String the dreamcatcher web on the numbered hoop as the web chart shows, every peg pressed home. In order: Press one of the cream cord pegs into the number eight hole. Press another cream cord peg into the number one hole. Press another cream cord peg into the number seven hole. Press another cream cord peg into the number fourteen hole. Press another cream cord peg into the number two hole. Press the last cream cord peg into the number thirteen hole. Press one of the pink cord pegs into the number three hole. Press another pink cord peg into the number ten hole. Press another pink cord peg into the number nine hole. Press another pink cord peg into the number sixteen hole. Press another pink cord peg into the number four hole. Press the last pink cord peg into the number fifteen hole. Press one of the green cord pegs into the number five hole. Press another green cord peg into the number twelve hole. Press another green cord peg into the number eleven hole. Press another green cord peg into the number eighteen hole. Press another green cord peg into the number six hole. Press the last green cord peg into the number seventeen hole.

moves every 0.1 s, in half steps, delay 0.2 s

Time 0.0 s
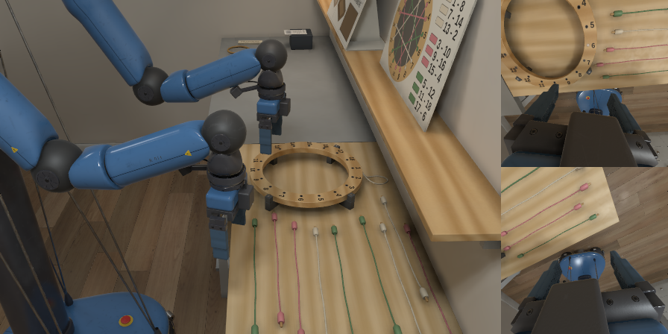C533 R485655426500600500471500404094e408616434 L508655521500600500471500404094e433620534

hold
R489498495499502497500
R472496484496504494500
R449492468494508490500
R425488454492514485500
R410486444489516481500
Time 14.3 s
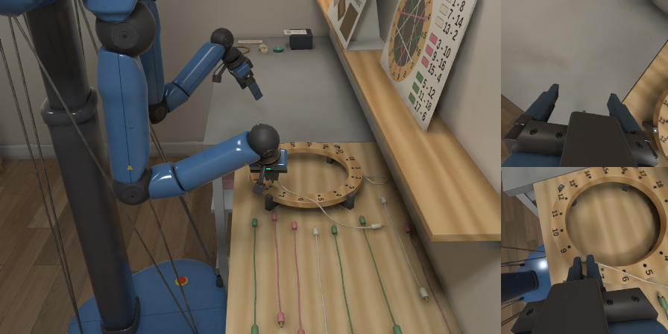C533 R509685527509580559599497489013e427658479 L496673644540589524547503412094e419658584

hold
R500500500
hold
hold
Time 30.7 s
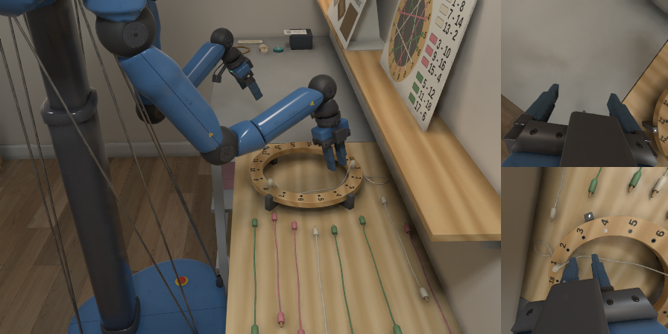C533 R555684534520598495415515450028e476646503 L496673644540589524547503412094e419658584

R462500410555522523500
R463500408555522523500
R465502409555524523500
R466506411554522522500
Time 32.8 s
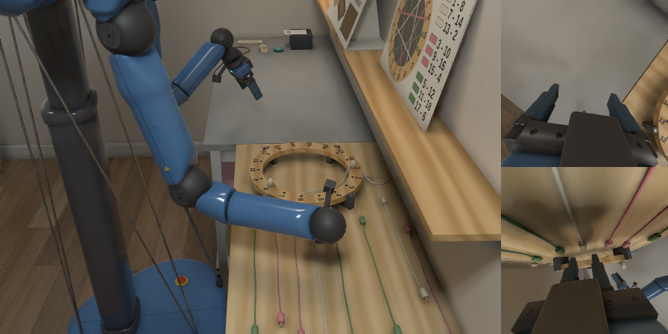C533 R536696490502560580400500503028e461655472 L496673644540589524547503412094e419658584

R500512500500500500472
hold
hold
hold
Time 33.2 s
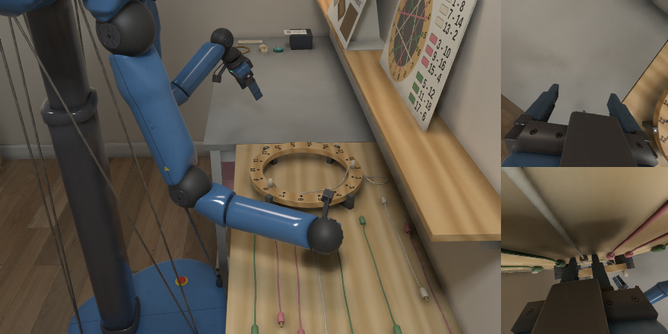C533 R536703489503560580400500504028e461655471 L496673644540589524547503412094e419658584

hold
hold
R500496500498500499500
R498480499496498496500
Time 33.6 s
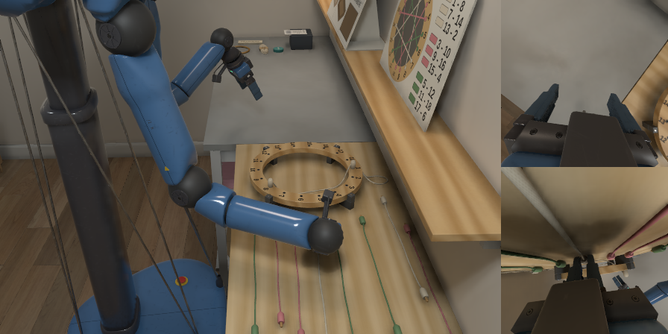C533 R536703489503560580400500504013e461655471 L496673644540589524547503412094e419658584

R498462499491492491500
R496448503481478479500
R496442509470466470500
R493442514464460464500
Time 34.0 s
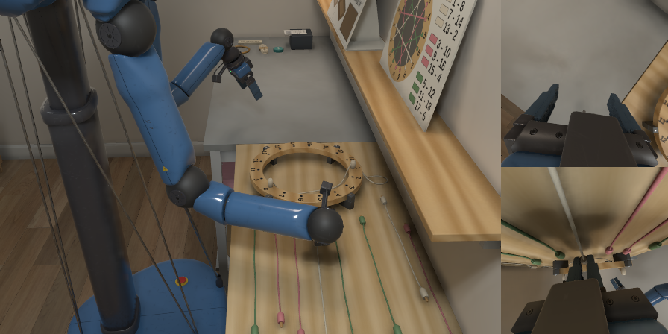C533 R536699489504563578400504502013e459655472 L496673644540589524547503412094e419658584

R493444519463460462500
R492448525465460462500
R488454532465460462500
R486464542465460462500
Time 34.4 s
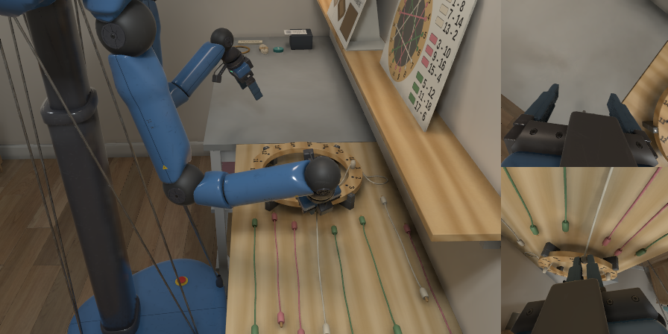C533 R535685493504582557410528466013e457656476 L496673644540589524547503412094e419658584

R484474550463460462500
R482488554463460462500
R479498555465460462500
R476502553466460461500
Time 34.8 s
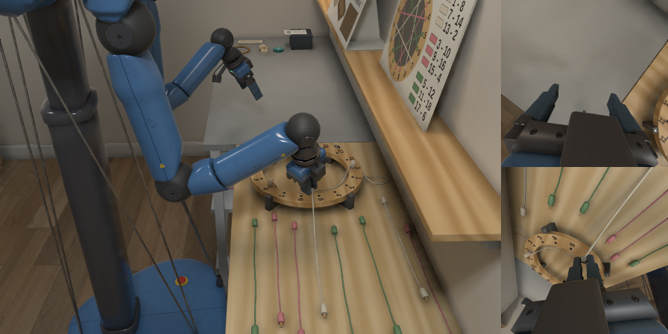C533 R532678501513592537431535436013e451657481 L496673644540589525547503412094e419658584

R469504549466460461500
R462508541465460462500
R455512536465460462500
R456518530466462461500
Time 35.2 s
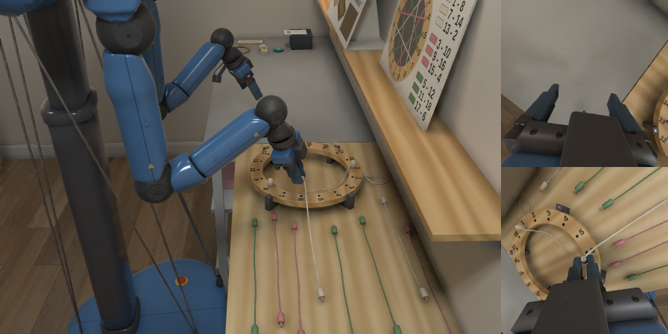C533 R526679514535592515469527409013e439658481 L496673644540589524547503412094e419658584

R462526523467462463500
R475528514476472472500
R491526504486484484500
R500518500493492492500
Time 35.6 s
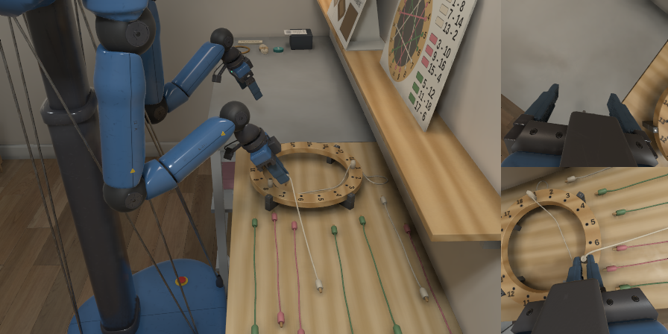C533 R517683520556583505502505400013e424657472 L496673644540589524547503412094e419658584

R500510500
hold
hold
R500500500
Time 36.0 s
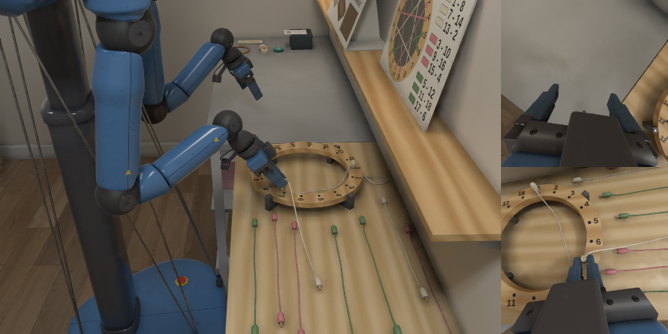C533 R517687520561579504507500400013e421656468 L496673644540589524547503412094e419658584

hold
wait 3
R498504499
R496508498
R498512499
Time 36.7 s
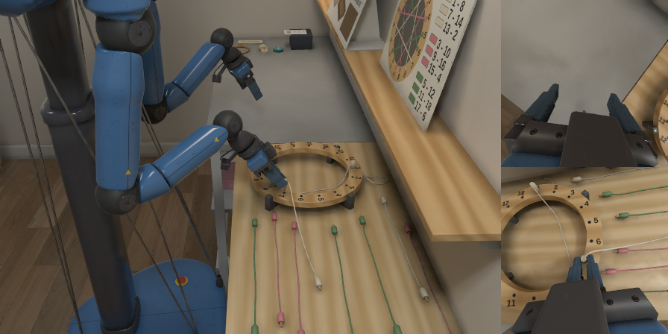C533 R517687520560580504507500400013e421656468 L496673644540589524547503412094e419658584

R500512500
R500512500
R498514499
R498516499
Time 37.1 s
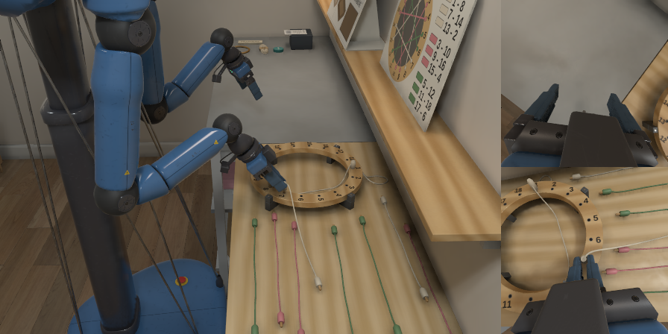C533 R516689520561579504507500400013e420656467 L496673644540589524547503412094e419658584

R498518499
R498520499
R499522497500500504500
hold
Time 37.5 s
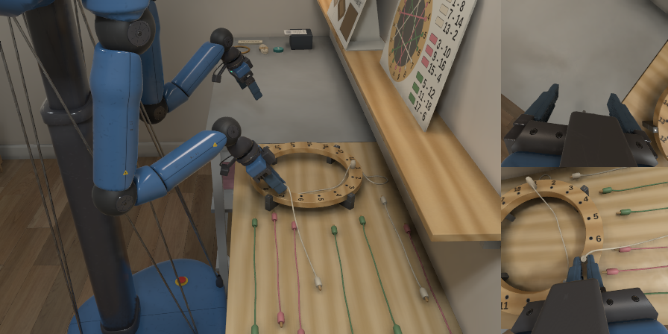C533 R516691520562579504507500400013e420655466 L496673644540588524547503412094e419658584

hold
R498510499
R498506499
R498504499
hold
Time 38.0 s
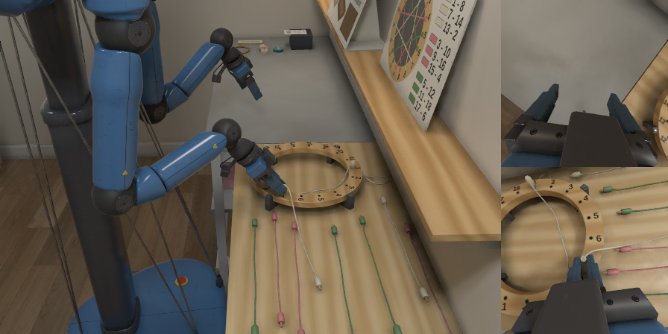C533 R516692520562579504507500400013e420655466 L496673644540588524547503412094e419658584

hold
hold
hold
R500500500500500500500
hold
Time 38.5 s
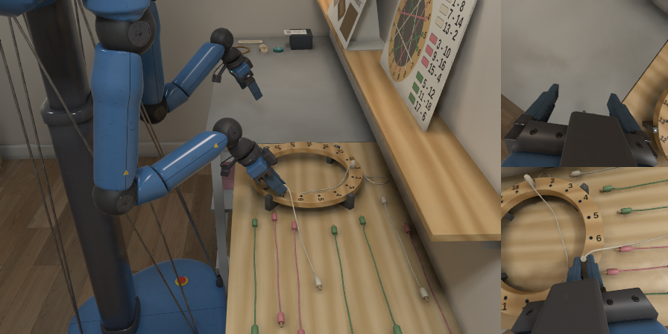C533 R516692520561579504507500400013e420656467 L496673644540589524547503412094e419658584

hold
hold
R500500500500500500510
hold
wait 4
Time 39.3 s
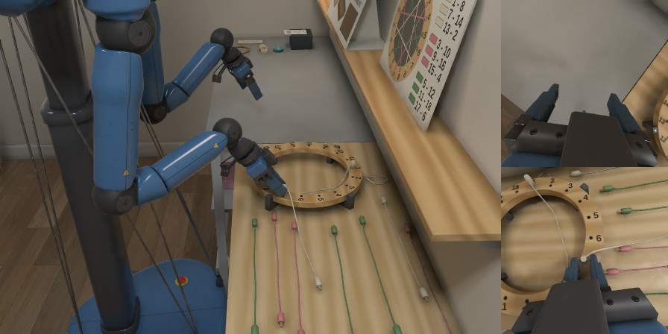C533 R516692520561579504507500400023e420656467 L496673644540589524547503412094e419658584

R494494499499500502505
R482480496
R476466486492494507500
R479464461477480520500
R494470436465466530500
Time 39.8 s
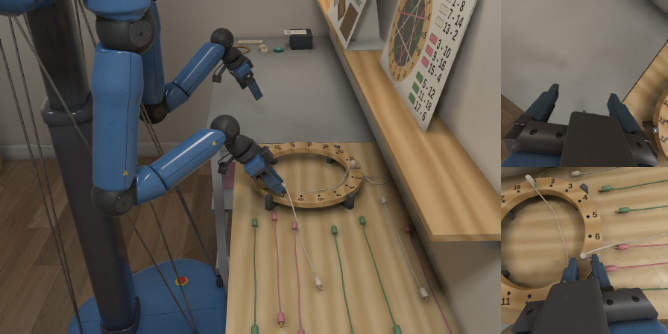C533 R514689519560580504507499400028e419655466 L496673644540589524547503412094e419658584

R510486422459462533500
R522498415458462535500
R528502413457462537500
R529500411455460536500
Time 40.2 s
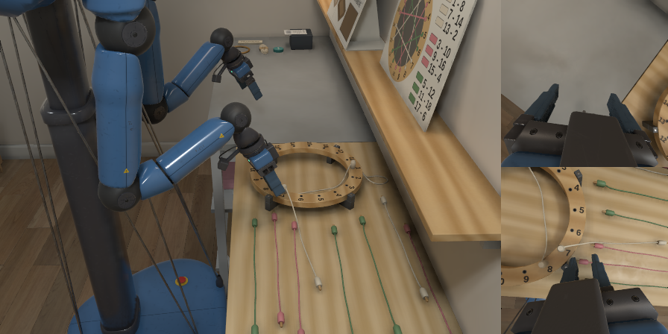C533 R513684507544590496529481406028e421657472 L496673644540588524547503412094e419658584

R529500411456460534500
R528498409455462536500
R529498410455462536500
R531498411456460534500
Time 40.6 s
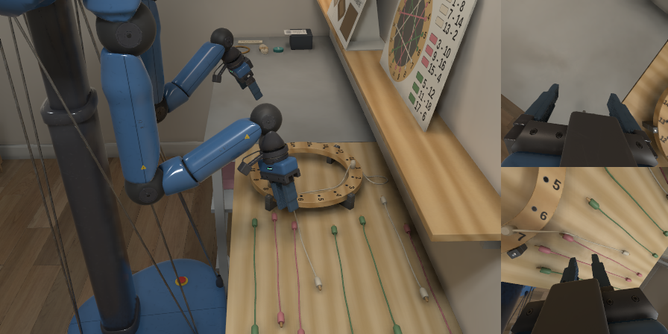C533 R518684488523595477562468428028e434658480 L496673644540589524547503412094e419658584

R532500409456460534500
R532502409455460536500
R531506411455460536500
R532512413456460534500
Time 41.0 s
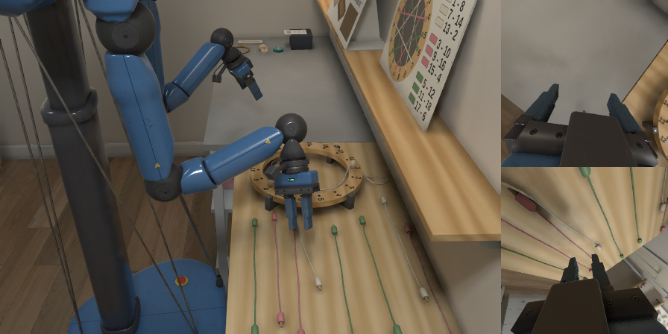C533 R525684466507586449589472465028e445658482 L496673644540589524547503412094e419658584

R532522418454460533500
R527530433461464530500
R515534461474476521500
R506528483483486512500
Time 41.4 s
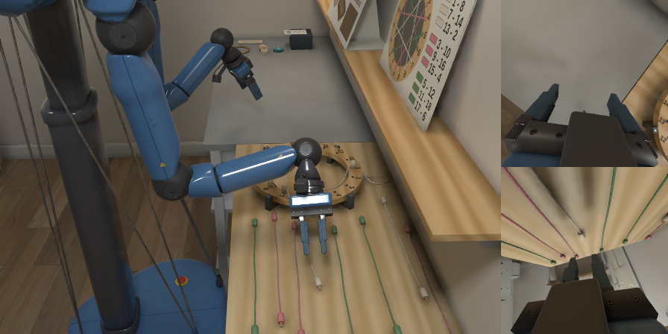C533 R531688448505567426600492500028e449657482 L496673644540589524547503412094e419658584

R503514495
hold
hold
hold
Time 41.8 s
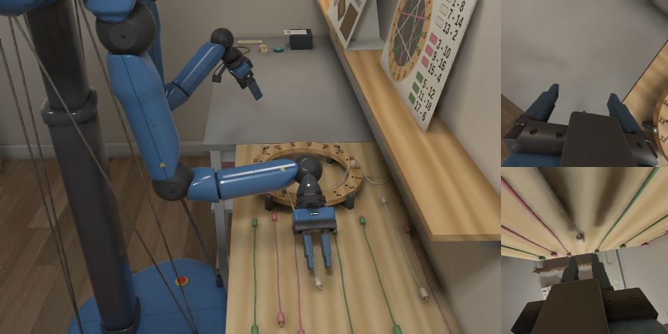C533 R533693445507560420600500509028e449657482 L496673644540589524547503412094e419658584

hold
R499522502500498500500
R498542504500496500500
R498542504
R499532502
R502522501
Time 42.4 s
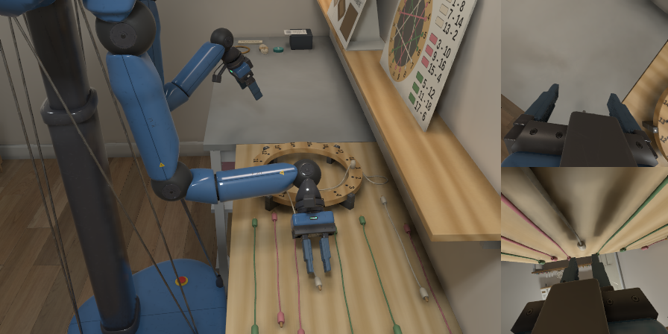C533 R533698445508560420599500510028e449658482 L496673644540589524547503412094e419658584

R500512500500500500472
R500504500
hold
R500500500
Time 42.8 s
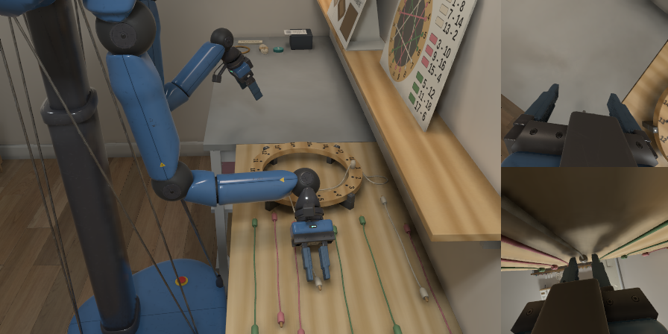C533 R533703445508560420599500511028e449657482 L496673644540589524547503412094e419658584

hold
hold
hold
hold
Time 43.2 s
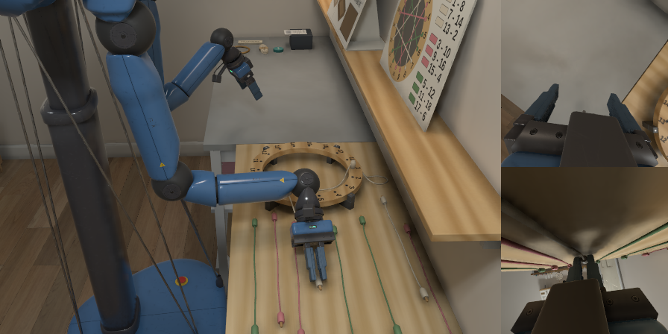C533 R533703445508560420599500511013e449657482 L496673644540589524547503412094e419658584

R500496500501500498500
R499478506502498492500
R497454514504496484500
R497420523505492471500
R499392529505490462500
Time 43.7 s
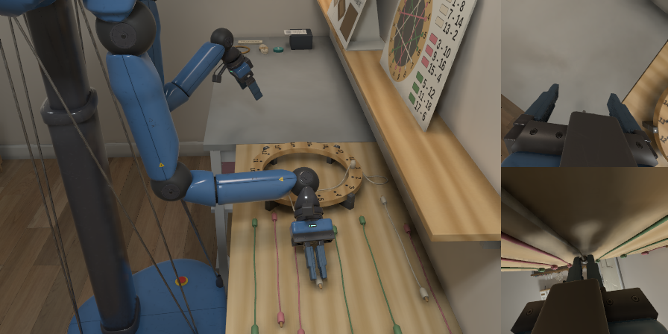C533 R533701446511560421599497511013e448658482 L496673644540589524547503412094e419658584

R503376530507490459500
R506372532507492459500
R509372536509490460500
R513372540511488461500
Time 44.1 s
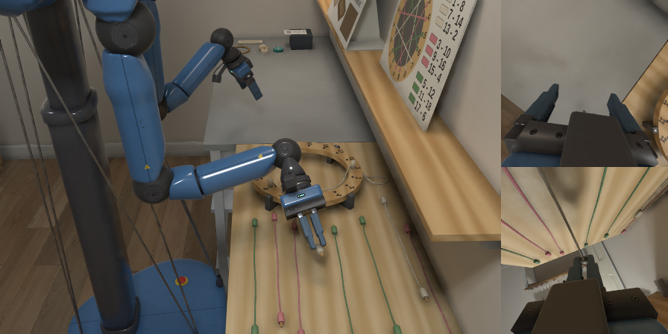C533 R533680452531559425594471517013e437658481 L496673644540588524547503412094e419658584

R516378553520484461500
R521386569531480460500
R528400588538474463500
R533414604542468470500
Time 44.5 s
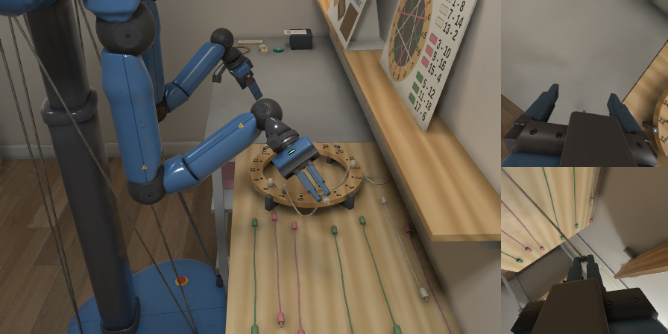C533 R535655459551553432582447521013e435658480 L496673644540589524547503412094e419658584

R537430619540462478500
R537442628538460483500
R531456634534458490500
R526470640530456497500
